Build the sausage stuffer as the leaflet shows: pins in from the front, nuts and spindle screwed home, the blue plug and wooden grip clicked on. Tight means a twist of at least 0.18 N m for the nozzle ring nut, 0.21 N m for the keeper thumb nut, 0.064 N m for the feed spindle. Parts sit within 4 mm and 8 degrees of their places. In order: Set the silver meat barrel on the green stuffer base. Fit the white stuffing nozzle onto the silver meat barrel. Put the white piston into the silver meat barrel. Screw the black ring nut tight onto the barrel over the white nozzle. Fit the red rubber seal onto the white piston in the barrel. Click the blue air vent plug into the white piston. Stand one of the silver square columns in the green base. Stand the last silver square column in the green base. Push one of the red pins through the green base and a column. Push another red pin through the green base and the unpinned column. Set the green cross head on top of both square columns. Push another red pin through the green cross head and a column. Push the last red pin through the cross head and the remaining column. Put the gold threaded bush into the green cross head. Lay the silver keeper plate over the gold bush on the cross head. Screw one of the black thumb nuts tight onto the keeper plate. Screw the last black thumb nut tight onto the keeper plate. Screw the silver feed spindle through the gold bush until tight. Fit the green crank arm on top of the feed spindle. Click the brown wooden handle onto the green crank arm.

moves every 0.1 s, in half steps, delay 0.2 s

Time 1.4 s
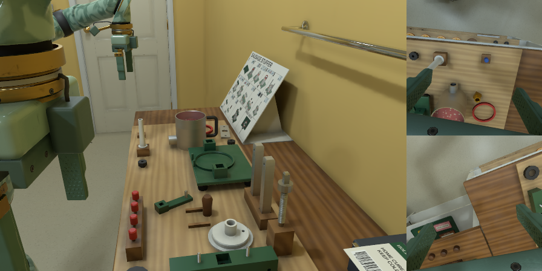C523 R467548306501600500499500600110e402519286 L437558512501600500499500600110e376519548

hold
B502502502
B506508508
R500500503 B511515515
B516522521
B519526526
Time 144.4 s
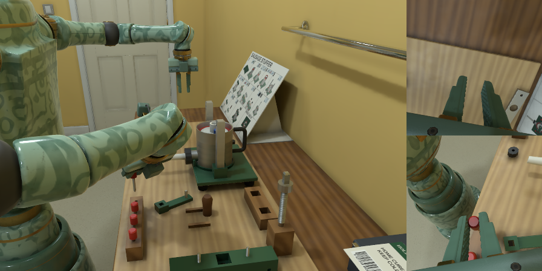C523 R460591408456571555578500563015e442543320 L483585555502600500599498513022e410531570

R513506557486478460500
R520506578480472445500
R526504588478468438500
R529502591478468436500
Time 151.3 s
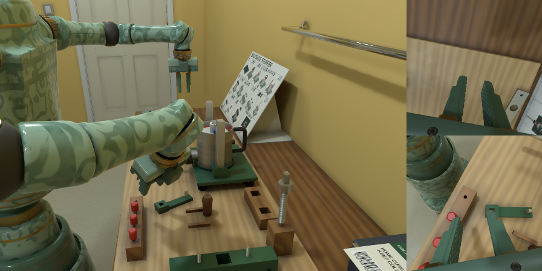C523 R470595396463579549573492568034e441537318 L483585555502600500599498513022e410531570

R483516486506508515500
R486516501
R491512505499500502500
hold
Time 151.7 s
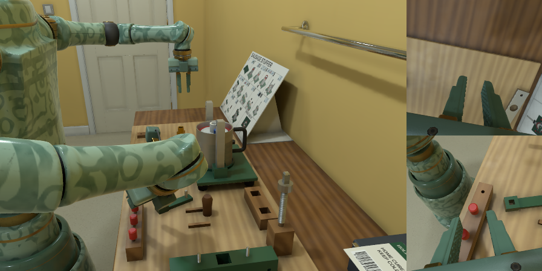C523 R467598391456570556578498563034e438538316 L483585555502600500599498513022e410531570

hold
hold
R491512511
R482526522
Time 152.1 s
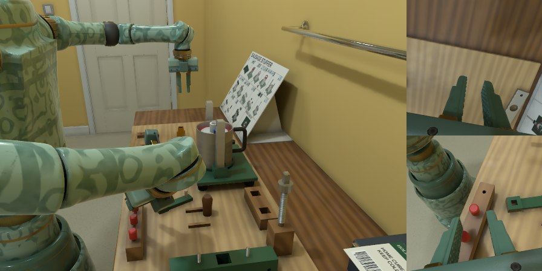C523 R466599391456571555578499563034e438538316 L483585555502600500599498513022e410531570

R481528523
R484524520
R487516513
R491510508500500500500
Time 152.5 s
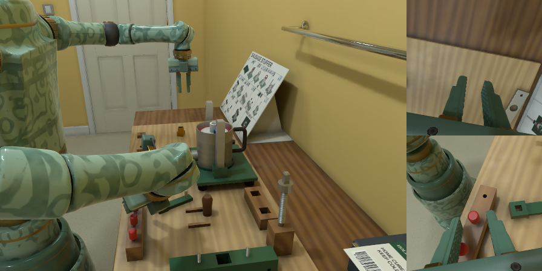C523 R463604396456571555578499563034e439541317 L483585555502600500599498513022e410531570

hold
hold
R500500500500500500466
hold
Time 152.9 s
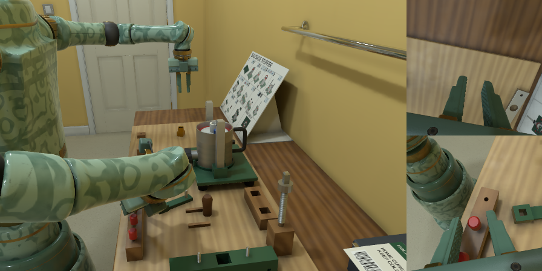C523 R462606397456571555578499563034e439542318 L483585555502600500599498513022e410531570

hold
hold
R498496499
R498486499
R500476500
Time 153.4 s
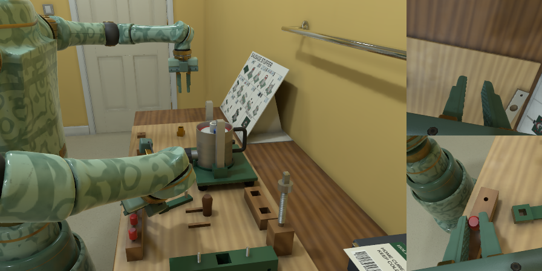C523 R462606397456571555578499563015e439542318 L483585555502600500599498513022e410531570

R500472500
R500470500
R500470500
R498470499
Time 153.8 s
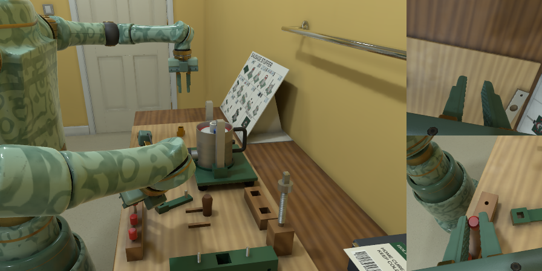C523 R462600397456571555578499563015e439540317 L483585555502600500599498513022e410531570

R497468500
R499468502
R500476500
R500484500
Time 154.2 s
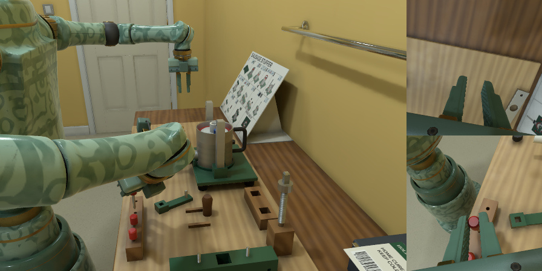C523 R462593397456571555578499563015e438537316 L483585555502600500599498513022e410531570

R500490500
hold
hold
hold
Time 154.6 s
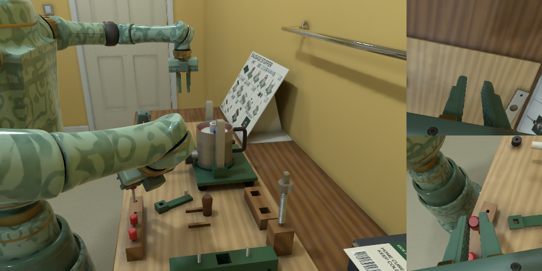C523 R462591397456571555578499563015e438537315 L483585555502600500599498513022e410531570

R504506508496494489500
R511514519492486475500
R522522533484478459500
R529526544478472444500
R532528549476466434500
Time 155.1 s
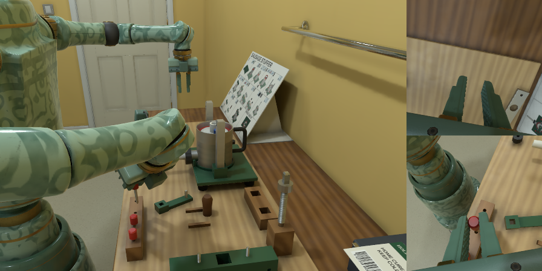C523 R464593400461578549572493569015e442537318 L483585555502600500599498513022e410531570

R535528552477466433500
R537526553477466433500
R540524553476466434500
R538522554476464434500
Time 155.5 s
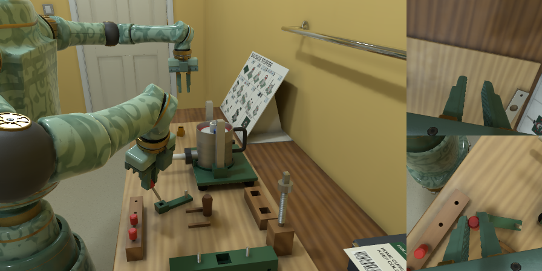C523 R470599409489595529550480584015e450539326 L483585555502600500599498513022e410531570

R537520556477464433500
R537518556477464433500
R537516556477466433500
R537514553479470440500
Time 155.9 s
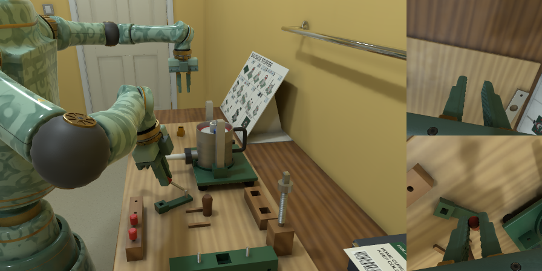C523 R480605423535593513511482598015e462547346 L483585555502600500599498513022e410531570

R536510545483474451500e510526557
R534506531488482467500e508510538
R533504519494490482500e506500521
R525502510498496493500
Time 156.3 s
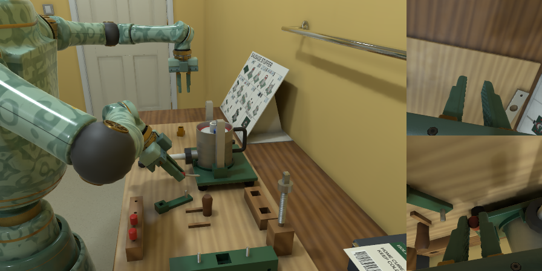C523 R487607432565575511488496599015e464553356 L483585555502600500599498513022e410531570

R517500504
hold
hold
hold
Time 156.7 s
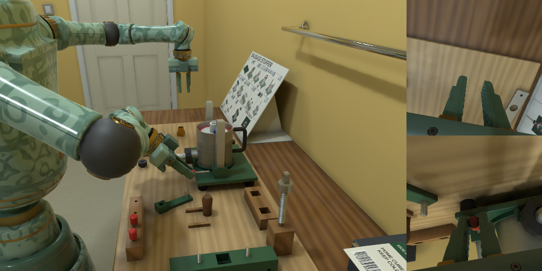C523 R494608435570570512483500599015e465552359 L483585555502600500599498513022e410531570

R503498500500500500504
R507498501500502500500
R510498500
R510500500
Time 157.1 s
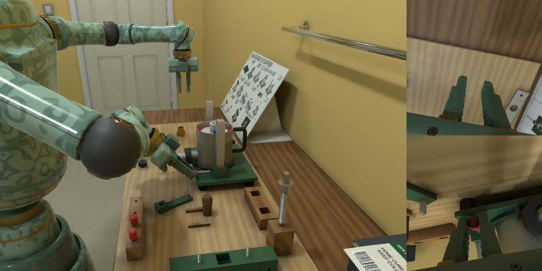C523 R494608435570570512484500599015e465552359 L483585555502600500599498513022e410531570

R512498502
R514498501
R516500503
R516500503
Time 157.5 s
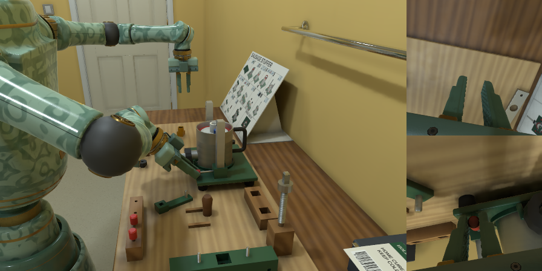C523 R497608435570570511484500599015e466552359 L483585555502600500599498513022e410531570

R516498503
R516498503
R516498503
R516500503
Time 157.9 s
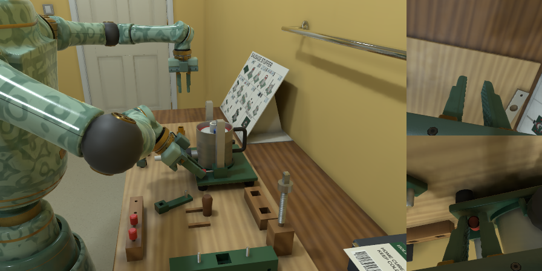C523 R501608436570570511484500599015e466551360 L483585555502600500599498513022e410531570

R517498501e505490504
R514498501e505488504
R509498502
hold
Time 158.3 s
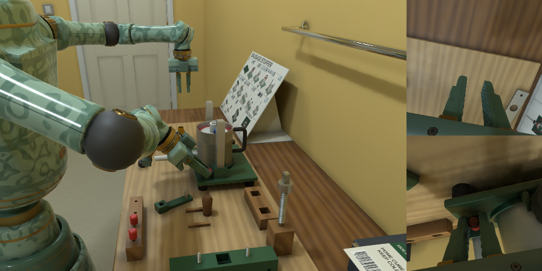C523 R505608437570570511484500599015e467549361 L483585555502600500599498513022e410531570

R498500499
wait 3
R500498500500500500510
hold
hold
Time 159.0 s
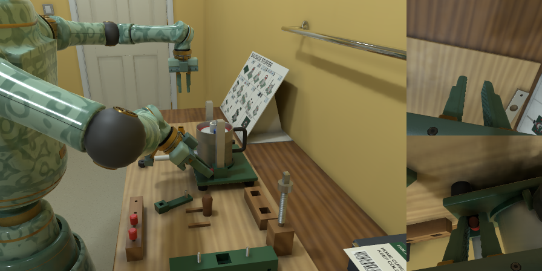C523 R505608437570570512484500599015e467549361 L483585555502600500599498513022e410531570

hold
R494494498
R487488497
R476476491
R468466482499500502500
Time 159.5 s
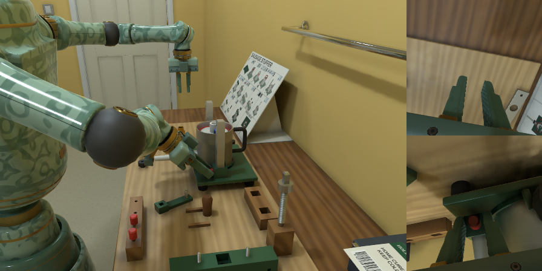C523 R504607436570570512484500599025e467549360 L483585555502600500599498513022e410531570

R475466461497500510533
R491476431496500520500
R506486404496502527500e480448414
R517492387494502533500
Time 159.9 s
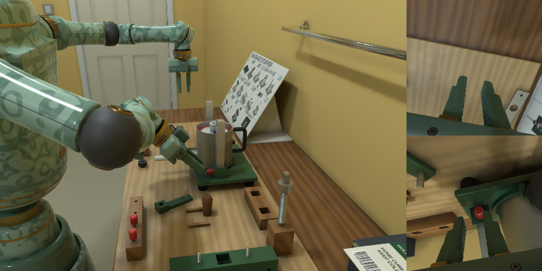C523 R499601430567574511483500599045e465544351 L483585555502600500599498513022e410531570

R522494381494500536500
R522494381494500536500
R520492380494502536500
R520492380494502536500
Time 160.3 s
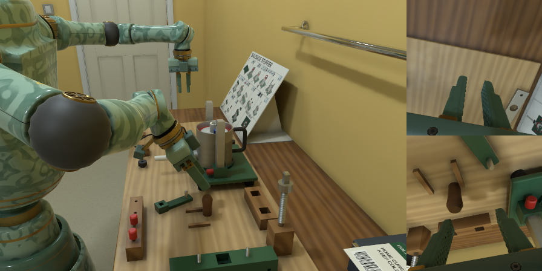C523 R502599406547588508484500599058e457534332 L483585555502600500599498513022e410531570

R522492381494502536500
R520492380493500538500
R519494387494500533500
R517500403495502529500
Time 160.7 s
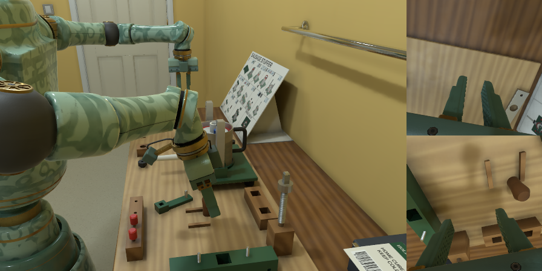C523 R506598380522598504484500599058e449529323 L483585555502600500599498513022e410531570

R512510428495502522500
R507520459497500513500
R502524481498500506500
R499520494
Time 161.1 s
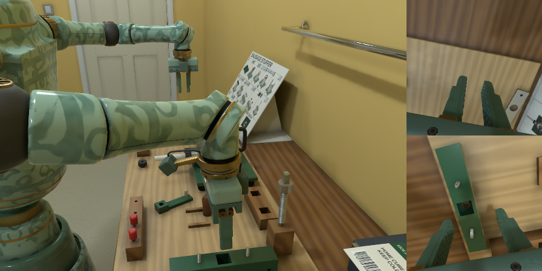C523 R509599362502600501485499599058e449529323 L483585555502600500599498513022e410531570

R500512497
hold
hold
R499498502
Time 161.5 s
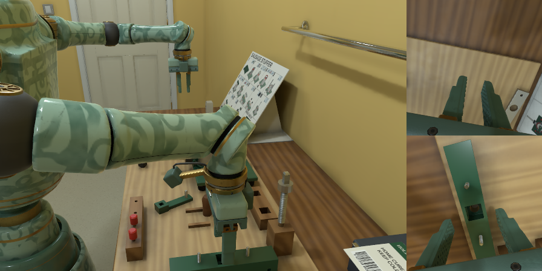C523 R510603360500600501485499599058e449531323 L483585555502600500599498513022e410531570

hold
R500508500
R499526502
R499536502498500499500
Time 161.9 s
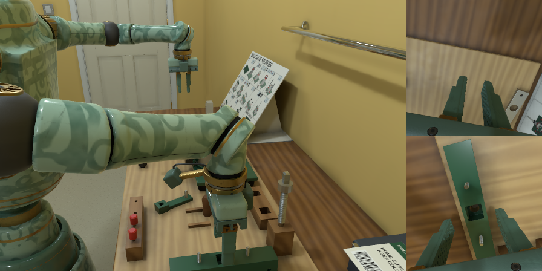C523 R510603361501600501485500599058e450531324 L483585555502600500599498513022e410531570

R500536500
R500532500
R499528502e505506507
R498524499
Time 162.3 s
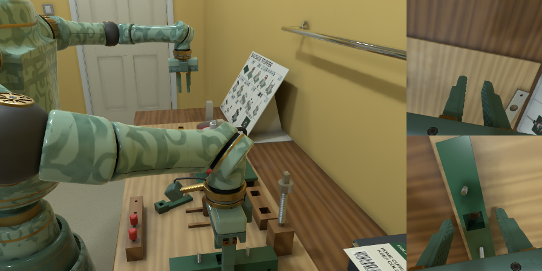C523 R510611361501600500485500599058e450534325 L483585555502600500599498513022e410531570

R500516500
R499508502
hold
hold
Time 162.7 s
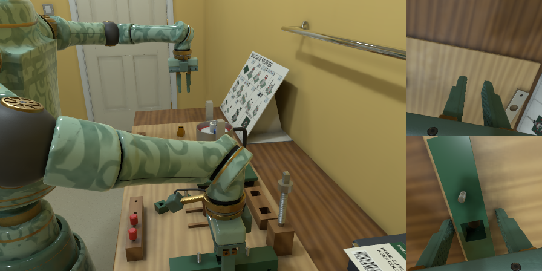C523 R510615361501600500485500599058e451535326 L483585555502600500599498513022e410531570

R498500499500500500460
R498500499500500500460
R500498500500500500460
R500498500500500500490
R500496500500500500490
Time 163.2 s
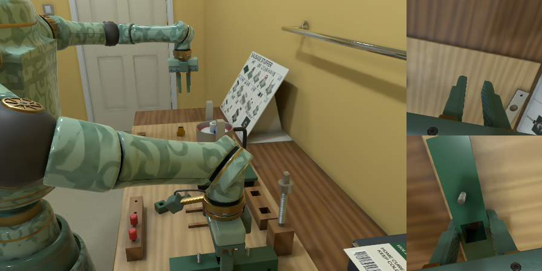C523 R510615361501600500485500599036e451535326 L483585555502600500599498513022e410531570

R500486500500500500490
R500474500
R499466502
R499462502
R500468500
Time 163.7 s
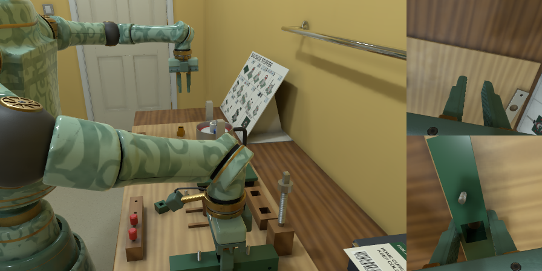C523 R510613361501600500485500599036e451534325 L483585555502600500599498513022e410531570

R500480500
R497490500
hold
hold
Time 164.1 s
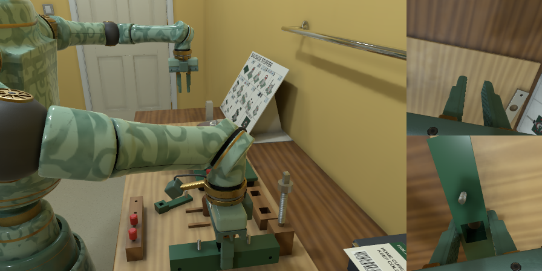C523 R510608361501600500485500599036e450532324 L483585555502600500599498513022e410531570

hold
R500476500
R500450500
R500416500
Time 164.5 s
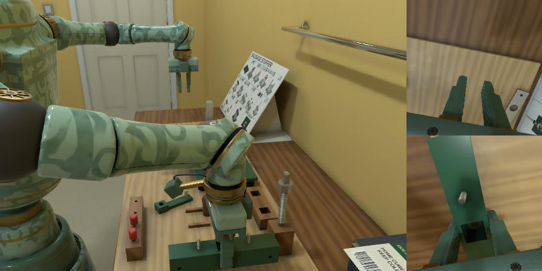C523 R510607361501600500485500599036e450532324 L483585555502600500599498513022e410531570

R497392500
R497378500
R497376503
R499382507500498500500
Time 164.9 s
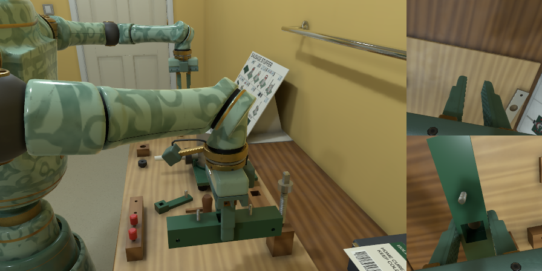C523 R509586361501600500485500599036e448524322 L483585555502600500599498513022e410531570

R499392517500492500500
R499414540500480500500e515458520
R498438566500470500500
R497464593500458500500
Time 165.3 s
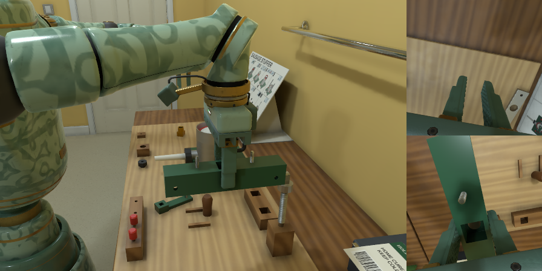C523 R509564365501600500477500597036e449515324 L483585555502600500599498513022e410531570

R495484611500450500500
R496492620500446500500
R496494620500444500500
R494496619502444501500
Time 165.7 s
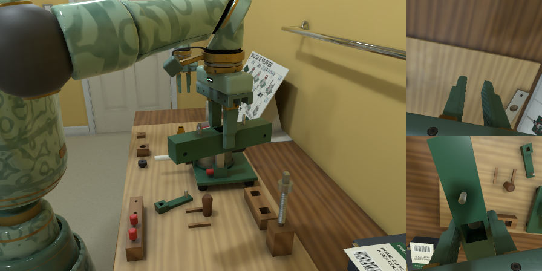C523 R509560388501600500445500583036e459512335 L483585555502600500599498513022e410531570

R496494620502444501500
R496494620500446500500
R494496621501446498500
R496496620501444498500
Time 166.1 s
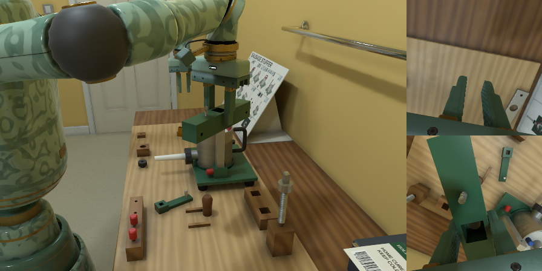C523 R509560410499600500418500557036e467513349 L483585555502600500599498513022e410531570

R496494620503444500500
R496494620503446500500
R495498614501448498500
R494502596501456498500
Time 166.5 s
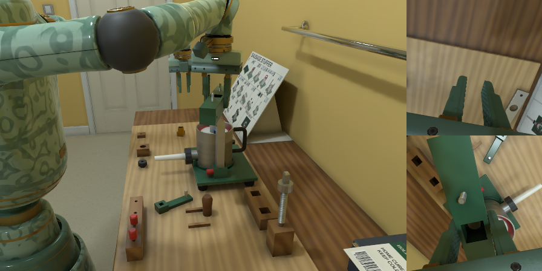C523 R508560440499600500401499513036e473515378 L483585555502600500599498513022e410531570

R496508574501466498500
R499516546501478498500
R501520521500488500500
R499516507
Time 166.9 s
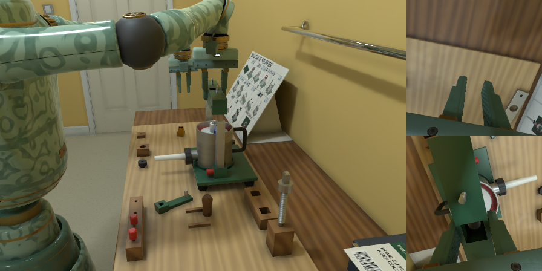C523 R508563457499600500401499486036e472518395 L483585555502600500599498513022e410531570

R500510500
R498502499
hold
hold
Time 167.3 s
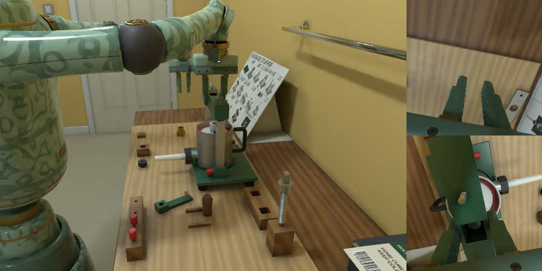C523 R508566458499600500401499484036e472521396 L483585555502600500599498513022e410531570

R500498497501500498500
R500502497
R498504499501502498500
R497504500
R498506499
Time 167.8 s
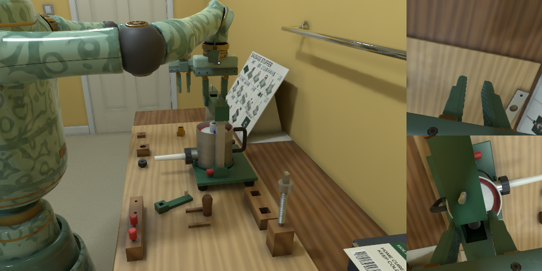C523 R508567458499600501401500484036e472521395 L483585555502600500599498513022e410531570

R498508499
R498510499
R498512499
R498512499
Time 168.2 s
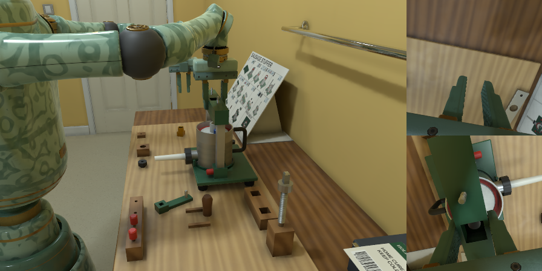C523 R508570458500600501401500485036e472523395 L483585555502600500599498513022e410531570

R498512499
R498510499
R498510499
hold
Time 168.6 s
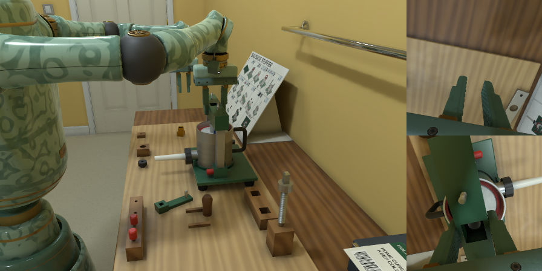C523 R508574458500600501401500485036e472526395 L483585555502600500599498513022e410531570

R497498500
hold
hold
R498500499500500500512
hold
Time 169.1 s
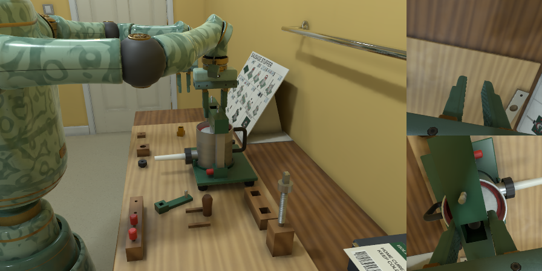C523 R508575458500600501401500485036e472526395 L483585555502600500599498513022e410531570

hold
hold
R498498499
R498488499
R498474499
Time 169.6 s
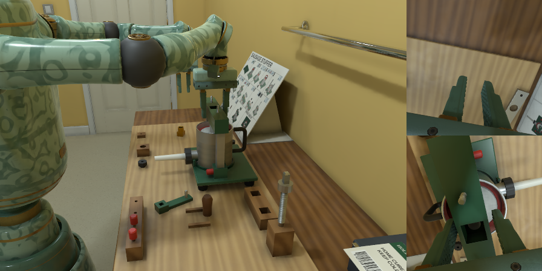C523 R508575458500600501401500485048e472526395 L483585555502600500599498513022e410531570

R498454499
R495442493503500500486
R486448473507500501500
R475460449512500502500
